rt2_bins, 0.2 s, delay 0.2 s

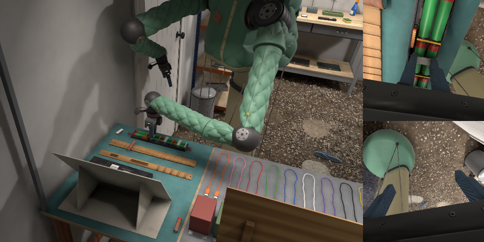R 226 -394 86, -29 0 -96, -19 -98 5, 110. L 554 25 36, 0 0 -100, -78 -63 0, 24. Base. Camera 1153 1152 1004, -47 -68 -57, -84 53 6

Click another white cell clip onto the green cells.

0 128 128 128 128 128 128 0 128 128 128 128 128 128 199 128 128 128
